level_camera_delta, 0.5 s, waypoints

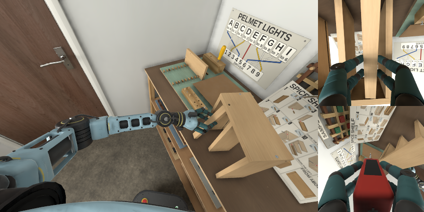R 438 188 177, 8 78 62, -72 48 -51, 34, tips 19 -23 130, 19 26 130, -19 24 130, -19 -25 131. L 227 493 299, 96 25 9, -8 -3 100, 22, tips 18 18 130, 19 -20 130, -19 -20 131, -19 19 130. Base. Head 8 52. Camera 656, 0 79 62, 100 0 0

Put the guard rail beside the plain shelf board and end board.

R499499499500500500486t499536482i503445453m503448455r503555454 L524498501501499475485t500465480i500552449m499553450r499451455 B500500500
